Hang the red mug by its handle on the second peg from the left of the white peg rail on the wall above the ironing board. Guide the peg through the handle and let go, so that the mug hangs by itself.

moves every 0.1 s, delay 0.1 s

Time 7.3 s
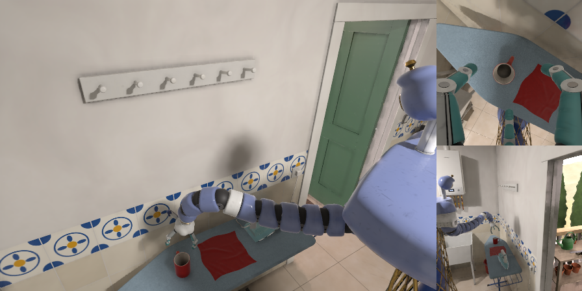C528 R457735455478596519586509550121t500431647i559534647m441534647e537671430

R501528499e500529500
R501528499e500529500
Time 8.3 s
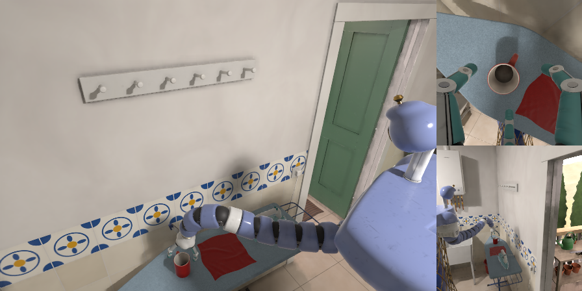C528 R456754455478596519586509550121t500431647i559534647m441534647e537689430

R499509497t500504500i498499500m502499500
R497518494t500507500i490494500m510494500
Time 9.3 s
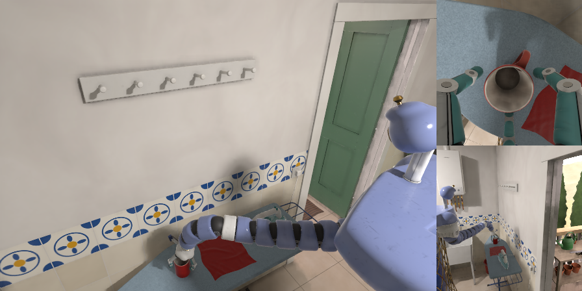C528 R455771453478596520586510550094t500442647i546527647m453527647e536693429

Rm497502500
hold
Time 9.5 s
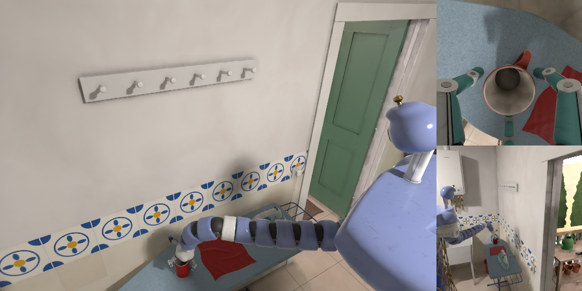C528 R455772453478596520586510550095t500443646i548528647m452528647e536694429

hold
R501500500t500506500i497498500m504498500
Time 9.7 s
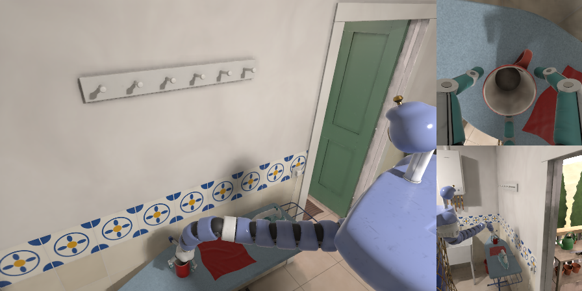C528 R455772453478596519586510550097t500443647i549528647m451528647e536694429

hold
R502501499i497498500m504498500
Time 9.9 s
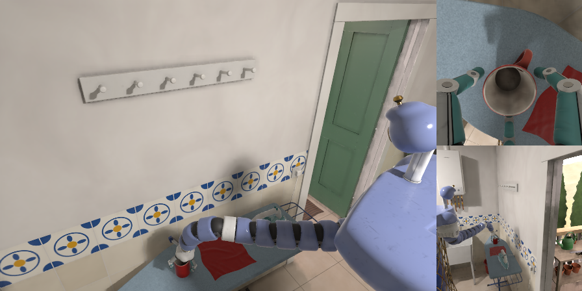C528 R455772453478596519586510550091t500447647i547527647m453527647e536694429

Rt500503500i496498500m504498500
R502501499t500504500i496498500m504498500
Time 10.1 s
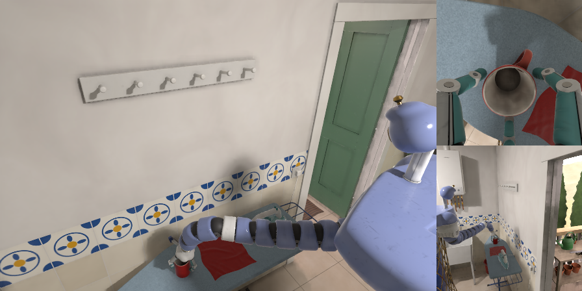C528 R455773453478596519586510550088t500449647i545526647m455526647e536694429

Rt500504500i496498500m504498500
R501500500t500505500i496498500m504497500
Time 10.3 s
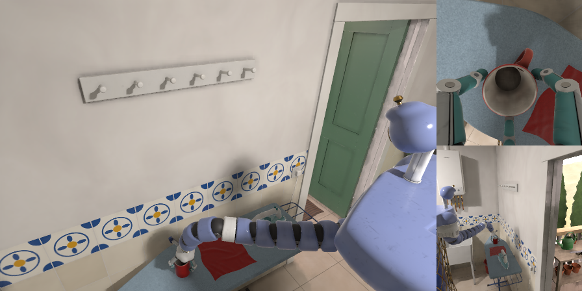C528 R455773453478596519586510550082t500451647i543525647m457525647e536694429

Rt500505500i496497500m504497500
R502500499t500505500i496497500m504497500
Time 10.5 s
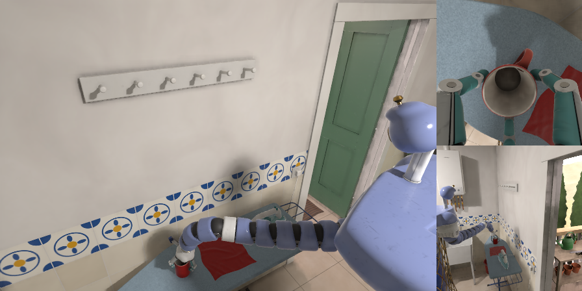C528 R455773453478596519586510550078t500454647i541524647m459523647e536694429

Rt500501500i499500500m501500500
Rt500513497i483490496m517490496
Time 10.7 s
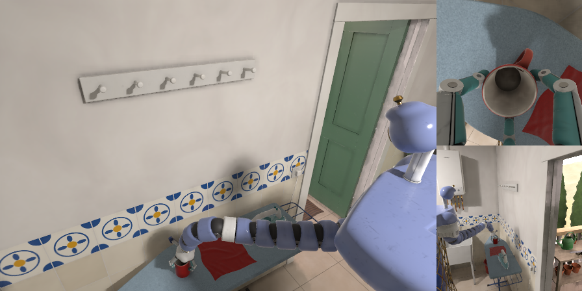C528 R455773453478596519586510550077t500454647i541523647m460523647e536695429

Rt500527493i466481488m533481488
Rt500537487i456475478m543475479
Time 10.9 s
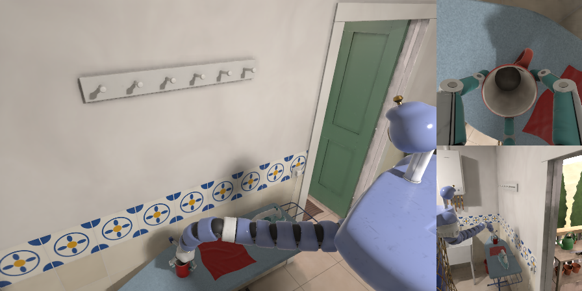C528 R455773453478596519586510550073t500455646i539523647m462522646e536695429

Rm541476479
R501497499e498494499
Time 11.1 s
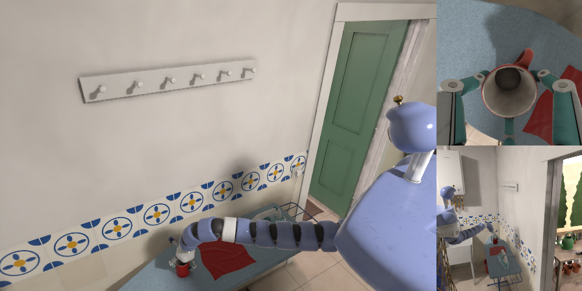C528 R455773452478596519586510550072t500456646i538523646m463522646e536695429

R501491500e498488499
R501482499i459474479m541475479e499480500
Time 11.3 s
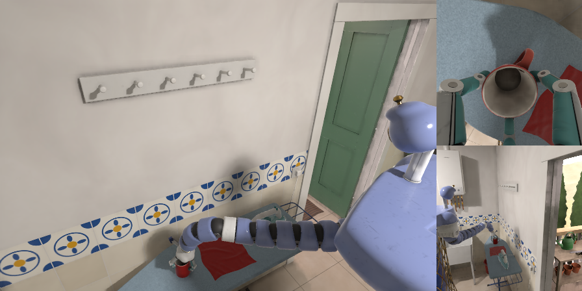C528 R455773452478596519586510550072t500456646i538523646m462522646e536693429

R501473500e500474500
R501464500e500470500
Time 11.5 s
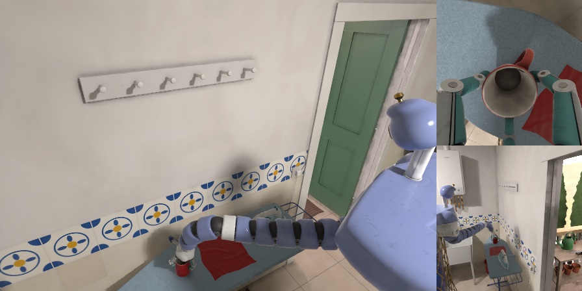C528 R455769452478596519586510550072t500456646i538523646m462522646e536690429

R502461500e501469500
R502463500e500469500
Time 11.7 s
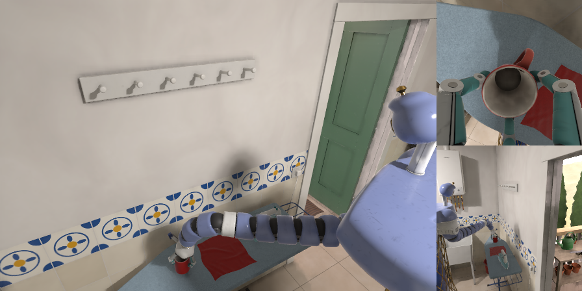C528 R455763452478596519586510550072t500456646i538523646m462522646e536685429

R502466500e500469501
R501467500e499468501
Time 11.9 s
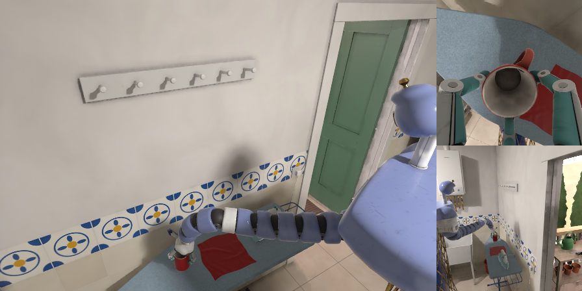C528 R455759452478596519586510550072t500456646i538523646m462522646e536682429

R501468500e499469501
R502473499e499470501
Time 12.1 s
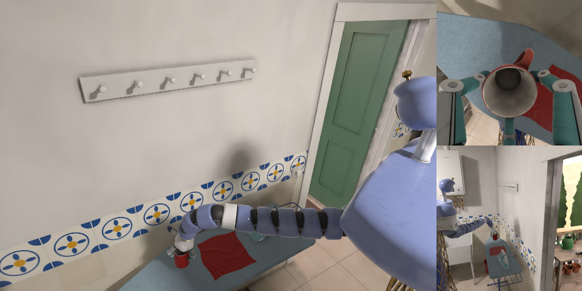C528 R455752452478596519586510550072t500456646i538523646m462522646e536675429

R502481499e499478500
hold
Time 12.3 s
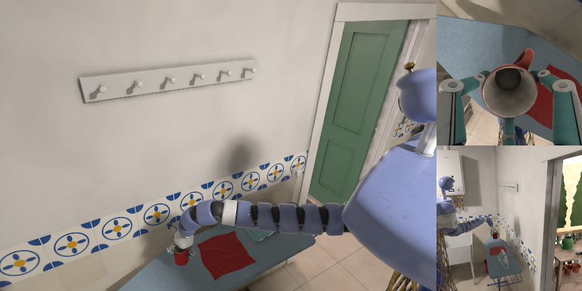C528 R455749452478596519586510550072t500456646i538523646m462522646e536670429

hold
hold
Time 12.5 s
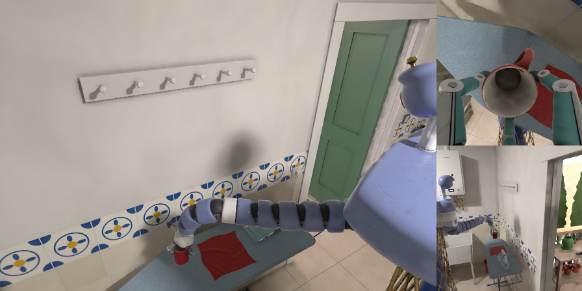C528 R455748452478596519586510550072t500456646i538523646m462522646e536669429

hold
R501490499i459473479
R502481500
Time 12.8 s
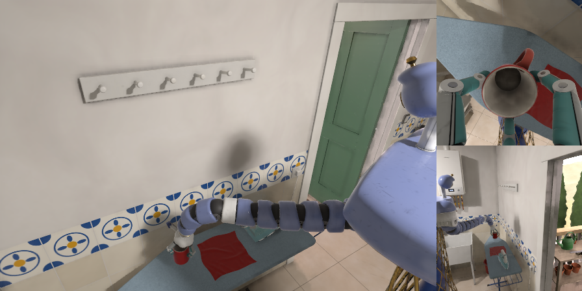C528 R455748452478596519586510550072t500456646i538523646m462522646e536669429

R502469500
R502460500
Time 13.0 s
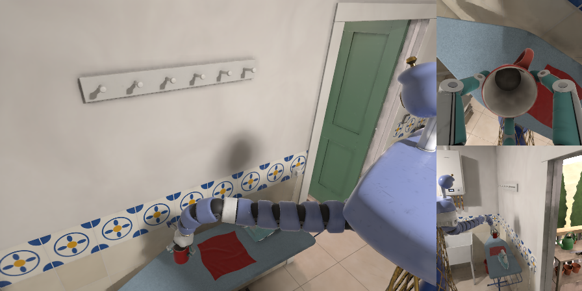C528 R455746452478596519586510550072t500456646i538523646m463522646e536669428

R500455499501499503500e507489495
R502457498501498505500e510499496
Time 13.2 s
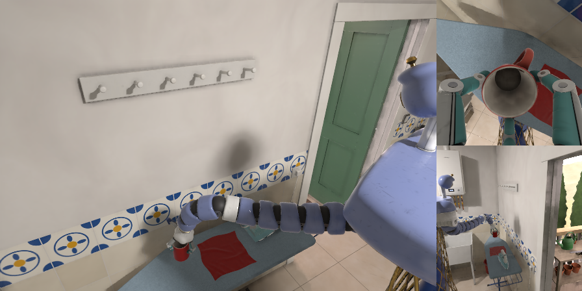C528 R455739453478596519586510550072t500456646i538523646m463522646e537668428

R501457497502496507500e514506498
R503456499503495509500e519511502
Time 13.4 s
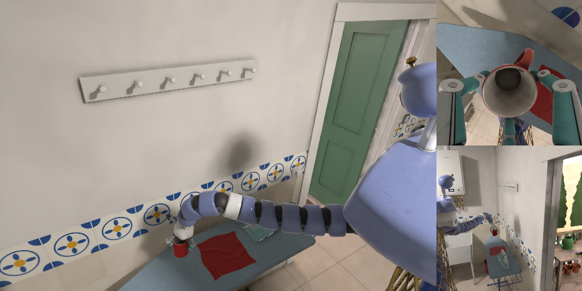C528 R455732452474595519585513551072t500456646i538523646m463522646e540668428

R504451499504492512500e524510504
R504444498505491515500e530506505
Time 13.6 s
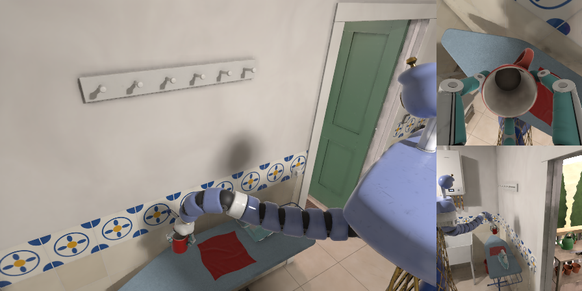C528 R455726452469593520583516554072t500456646i538523646m463522646e543671428

R505439497506490517500e533504510
R505437497507489518500e531504517
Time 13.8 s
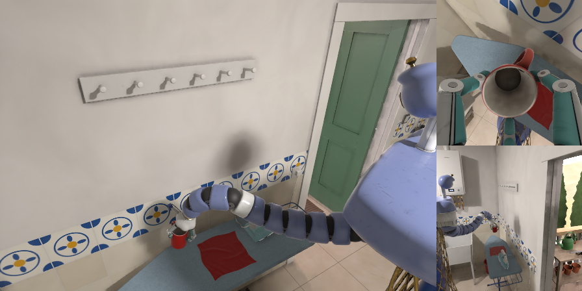C528 R456717452460590520578521558072t500456646i538523646m463522646e549672430

R504432497507488520500e529504527
R504432498507487520500i460472479m540474479
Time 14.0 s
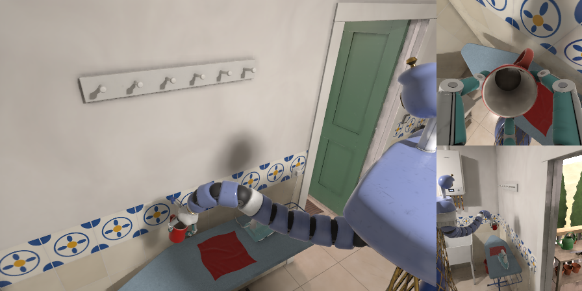C528 R456706452450584521572527564072t500456646i538523646m463522646e554672434

R504428497507487521500
R504428497507486522500
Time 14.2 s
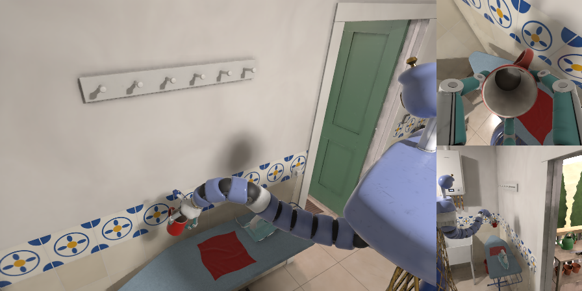C528 R456698452442579521566531568072t500456646i538523646m463522646e556673437

R504426497507486523500
R503425498507486523500
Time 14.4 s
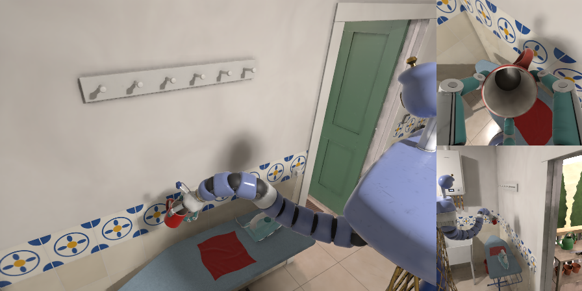C528 R457683451429568518554536576072t500456646i538522646m463522646e561673445

R503426500507486523500e517495536
R502427500507485523500e516494536
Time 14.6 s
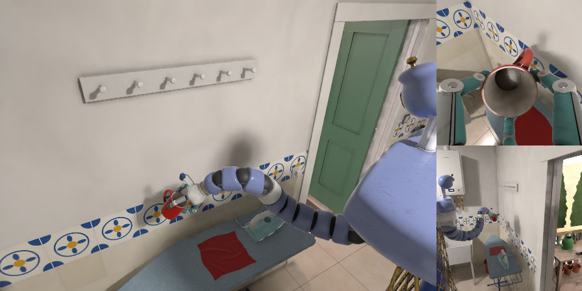C528 R457674451422561516546539580072t500456646i538522646m463522646e562673448

R500427502507485524500e514493535
R499426503507485525500
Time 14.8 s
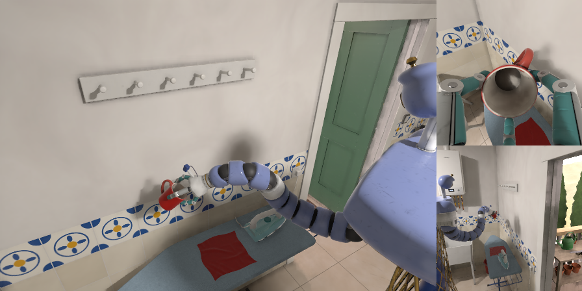C528 R457659450412547510532541586072t500456646i538522646m462522646e566671456

R497426504507485525500
R497427506508485525500
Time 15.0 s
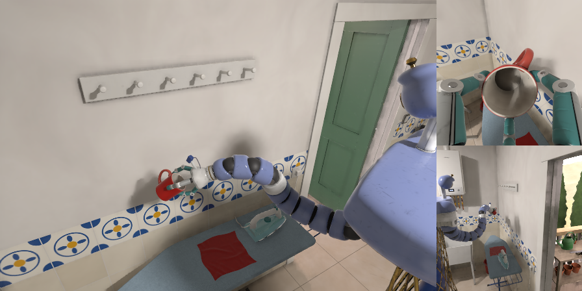C528 R456647451406535504519540589072t500456646i538522646m462522646e567670461

R495428508508485525500
R493428509508485526500
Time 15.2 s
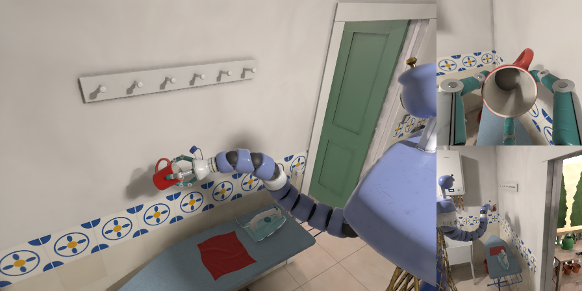C528 R455635452402522497506538592072t500456646i538522646m462522646e566669465

R491429511507485526500
R489429512507485526500
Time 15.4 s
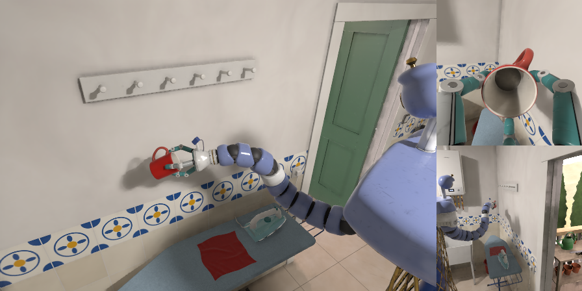C528 R453623453401509489493534594072t500456646i538522646m462522646e564668468

R487431515507486526500
R484435517507486525500
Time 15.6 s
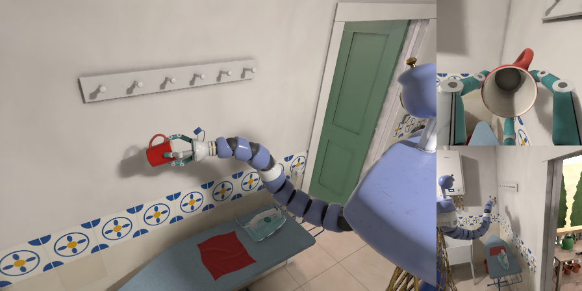C528 R451612454402496481480529594072t500456646i538522646m462522646e561666471

R484438517507488523500
R484445517506489521500
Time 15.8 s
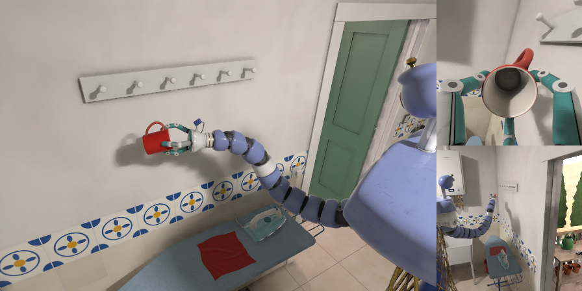C528 R448601457405484472469522593072t500456646i538522646m462522646e556663473

R486451515505492516500
R488461512
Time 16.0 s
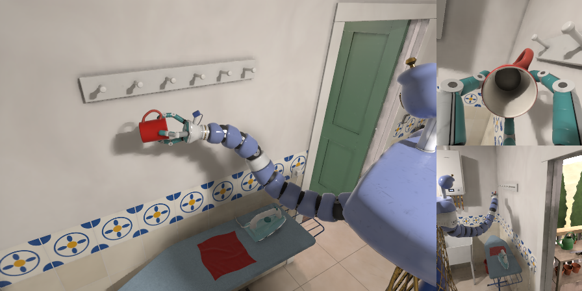C528 R445592460410475466461515591072t500456646i538522646m462522646e552658476

R491469509
R494477506500500502500
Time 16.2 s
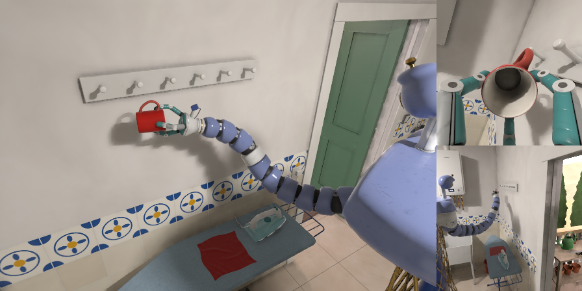C528 R443586462412471463458511590072t500456646i538522646m462522646e550653478

R496486503
hold
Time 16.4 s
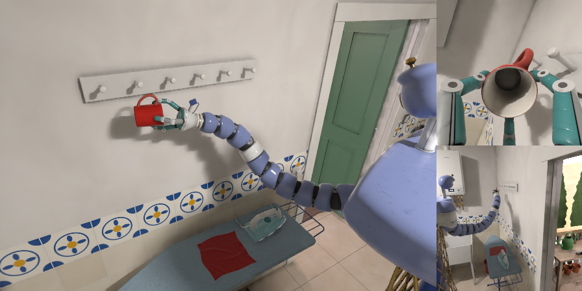C528 R442583463412470463458511590072t500456646i538522646m462522646e550651478

hold
R501497499
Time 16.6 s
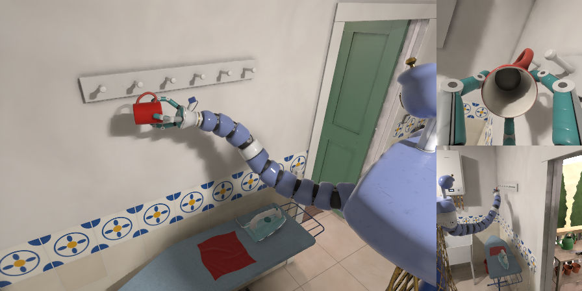C528 R441582464412470463458511590072t500456646i538522646m462522646e549650479

hold
hold
hold
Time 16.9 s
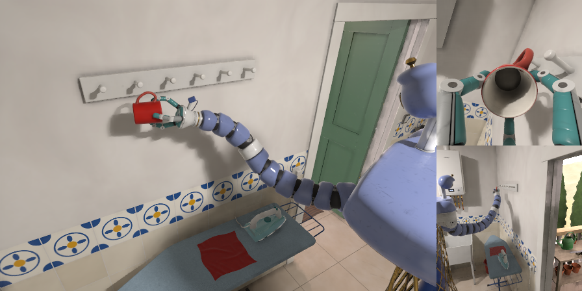C528 R441581464412470463458511590072t500456646i538522646m462522646e549650479

hold
R502498498
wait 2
R502498498500500501500
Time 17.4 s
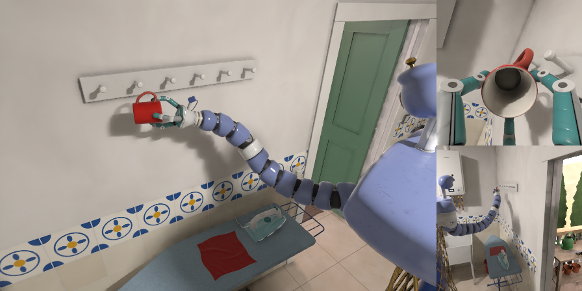C528 R441581463412470463458511590072t500456646i538522646m462522646e549650478

hold
Ri461471479m539474479
hold
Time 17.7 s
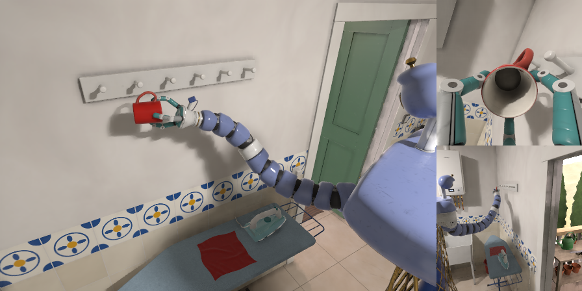C528 R442581463412470463458511590072t500456646i538522646m462522646e549650478

R501498499
R499493500500501500500
R497487502
